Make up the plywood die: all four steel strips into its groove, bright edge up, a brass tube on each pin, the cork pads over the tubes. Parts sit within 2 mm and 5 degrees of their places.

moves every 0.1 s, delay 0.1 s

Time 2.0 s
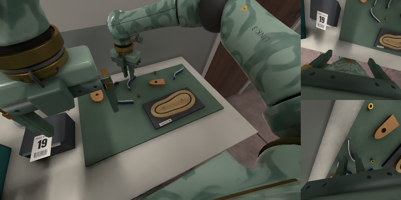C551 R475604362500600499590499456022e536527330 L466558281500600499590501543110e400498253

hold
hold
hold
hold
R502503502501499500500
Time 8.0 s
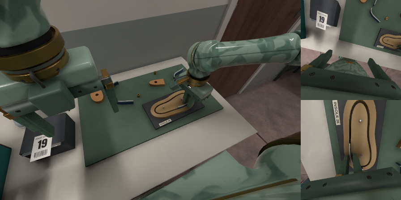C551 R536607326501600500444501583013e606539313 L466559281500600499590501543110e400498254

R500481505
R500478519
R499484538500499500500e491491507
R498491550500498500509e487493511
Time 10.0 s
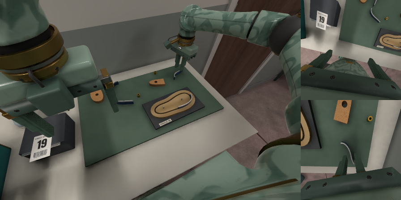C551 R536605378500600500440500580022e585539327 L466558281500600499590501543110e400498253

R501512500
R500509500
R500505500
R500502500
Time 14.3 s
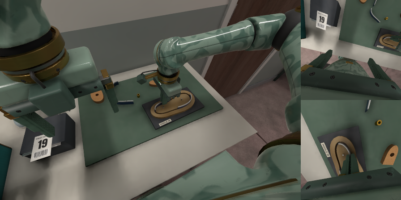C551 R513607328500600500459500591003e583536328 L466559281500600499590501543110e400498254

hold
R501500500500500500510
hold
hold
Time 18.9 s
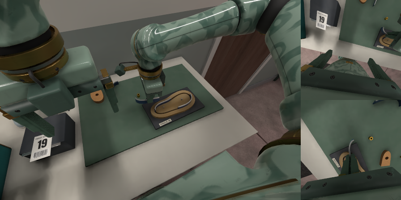C551 R504597322499600500473500596002e576527329 L466559281500600499590500543110e400498253

R535506489499493499500
R525508492499495499500
R514506496
hold
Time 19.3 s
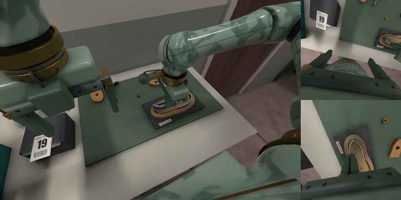C551 R517599318500600500465500593002e587530325 L466558281500600499590500543110e399498253

hold
hold
R499506500
R499512500
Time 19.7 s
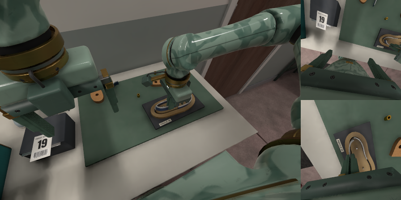C551 R517600318500600500464500593002e587531325 L466558281500600499590501543110e400498253

R500512499
R500509499
R500509499
R500508500
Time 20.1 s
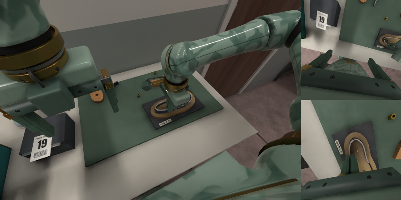C551 R517605318500600500464500593002e586534326 L466558281500600499590501543110e400498253

R500505500
hold
hold
R500500499500500500511
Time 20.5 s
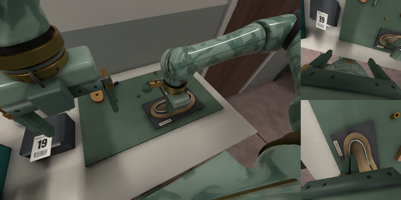C551 R517607318500600500464500593002e586535326 L466558281500600499590501543110e400498254

hold
hold
hold
R499494500500499500500
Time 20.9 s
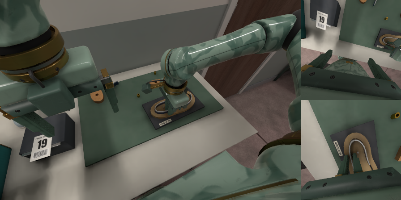C551 R517607317500600500464500593013e586535326 L466558281500600499590501543110e400498253

R497483502500497500500
R486478507500491500500
R470483515501481500500
R459491520500474500509
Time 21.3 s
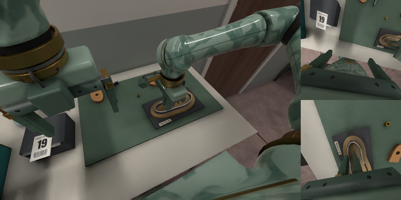C551 R510600321500600500451500587013e580531328 L466558281500600499590501543110e399498254

R455496522500472500500
R454498523501472500500
R454499522501471501500
R454500522500471501500
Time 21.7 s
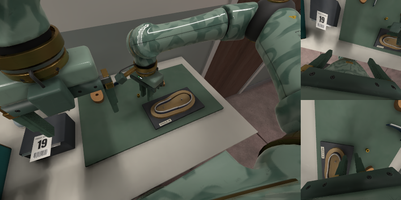C551 R491599331501600500419501559022e562533333 L466558281500600499590501543110e400498254

R455500523500471501500
R455500523501471501500
R455500523501471501500
R456501522501473501500
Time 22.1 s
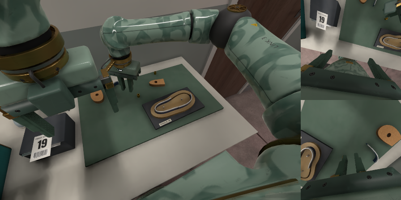C551 R472599342500600499402501519022e542538333 L466558281500600499590501543110e400498253

R459504520501474501500
R467508517502479501500
R477513512502485501500
R488513507501491500500
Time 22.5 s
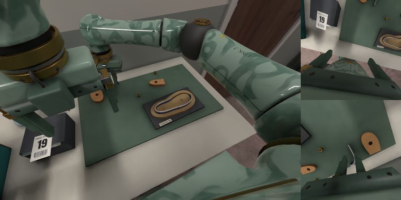C551 R457602349500600499401500487022e526544328 L466558281500600499590501543110e400498253

R495506503
R499501501
R501500500501500501500
R501500500
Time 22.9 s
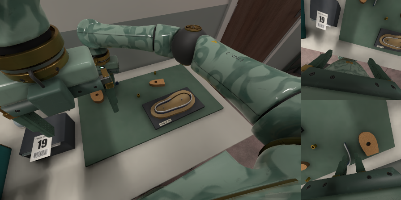C551 R456604350500600500401500484022e524545328 L466558281500600499590501543110e400498254

hold
R501500501
R503502504500501500500
R504507505
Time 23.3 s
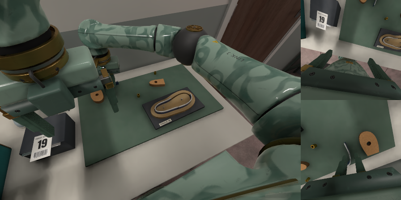C551 R457605351500600500401500485022e525546328 L466558281500600499590501543110e400498254

R502512503500501500500
R501513501
R500509500
R500504499
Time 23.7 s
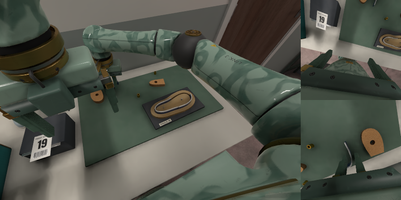C551 R457610352500600500401500485022e525549327 L466559281500600499590501543110e400498253

hold
hold
R500500500
R500500500500500500478
hold
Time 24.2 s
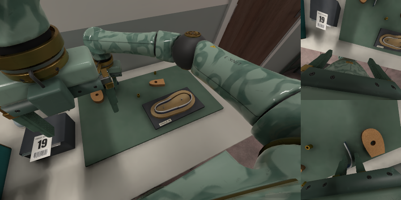C551 R457610352500600500401500485020e524549327 L466558281500600499590501543110e400498253

hold
hold
hold
hold
R501486499e502488502
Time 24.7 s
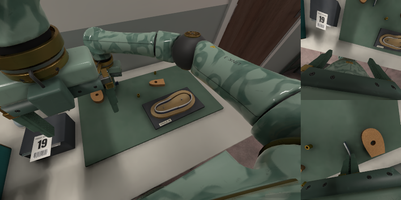C551 R457610352500600500401500485003e524549327 L466558281500600499590501543110e400498253

R505472499500502500500
R521469497500510500500
R539475494500519500500
R550485492499523500500
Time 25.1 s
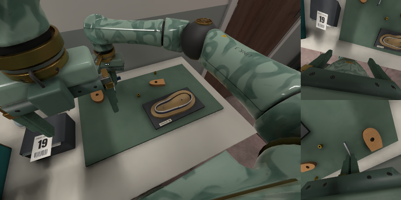C551 R466599350499600501400499500003e535540332 L466559281500600499590500543110e400498254

R554493491499525500500
R555498491499526499500
R555498492499527499500
R556499492499527499500
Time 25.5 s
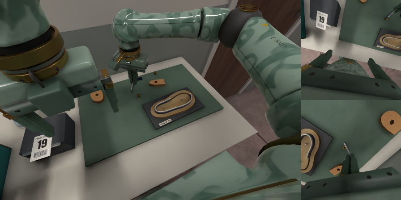C551 R489597346499600501407499538003e559536333 L466559281500600499590500543110e400498253

R556499491499527499500
R555499491499526500500
R555500492499526500500
R553501492499525499500
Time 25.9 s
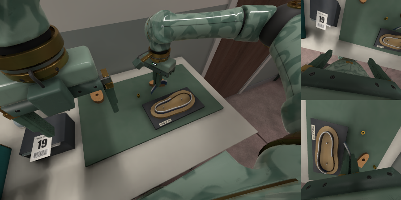C551 R512597343499600501429499570003e583534328 L466559281500600499590500543110e400498253

R549502492499523499500
R539505494500519499500
R528508496500514500500
R514506498500507500500
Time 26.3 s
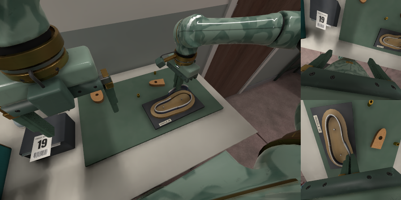C551 R529599340500600501451499587003e598535320 L466559281500600499590500543110e399498254

R505502499
hold
hold
R500506500
R500512500500501500500
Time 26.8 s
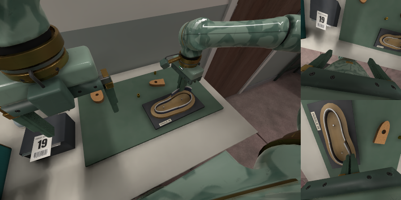C551 R530600339500600501453499588003e599536319 L466559281500600499590501543110e400498253

R500512499
R500510499500500500500
R500509499
R500508500
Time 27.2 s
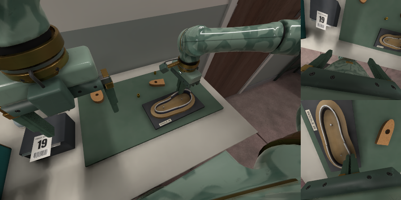C551 R530605339500600500453500588003e598538319 L466559281500600499590501543110e400498253

R500505500
hold
hold
R501500500500500500510
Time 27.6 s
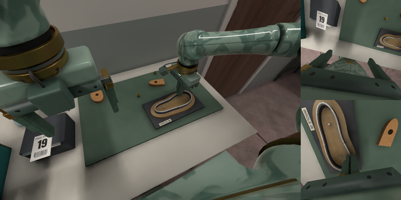C551 R530607340500600500453500588003e598539319 L466559281500600499590501543110e400498254

hold
R500500499
hold
R499493501
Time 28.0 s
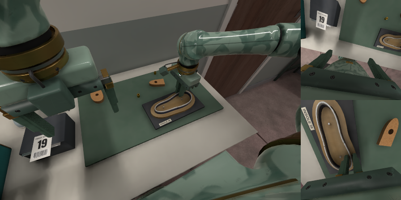C551 R531607339500600500453500588013e598539319 L466559281500600499590501543110e400498253

R498482504
R491478513500501500500e490486506
R480484528e477488514
R473491540500501500513
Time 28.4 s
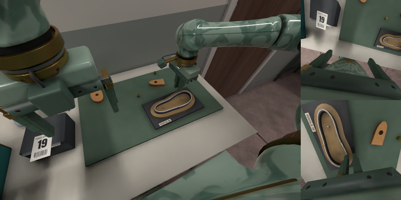C551 R526600346500600500454500589013e593535323 L466559281500600499590501543110e399498254

R471496544500501500500
R471498543500502500500
R472500542
R473503540501501500500
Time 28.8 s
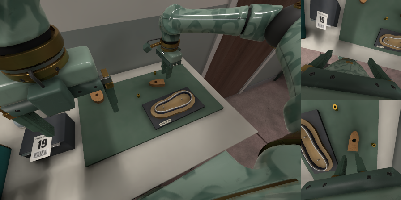C551 R514599365500600499456501590026e576535330 L466558281500600499590501543110e400498254

R475507538
R480513530501501500500
R487518519
R494516509
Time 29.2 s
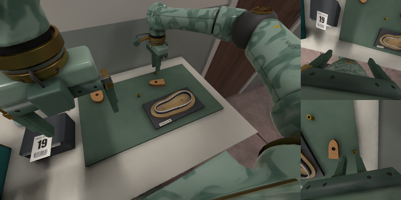C551 R506604378501600499457502590026e560539333 L466558281500600499590501543110e400498253

R498508503
hold
hold
R503504501
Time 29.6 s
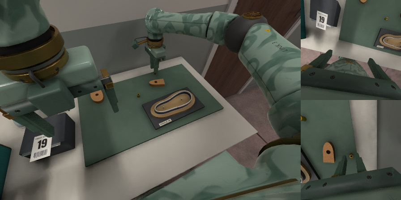C551 R505606379501600499457501590026e559541333 L466558281500600499590501543110e400498253

R505508503501501501500
R503511502
R501512500
R500510499
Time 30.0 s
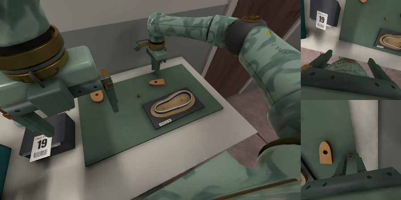C551 R507611380500600500458500591026e560543333 L466558281500600499590501543110e400498253

R500506499
R500502500
hold
hold
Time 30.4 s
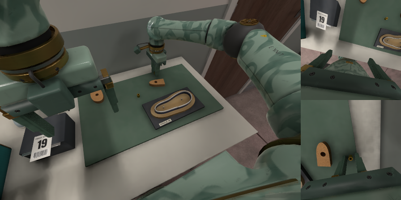C551 R507613380500600500458500591026e560544333 L466558281500600499590501543110e400498253

R500499499500499500474
hold
hold
hold
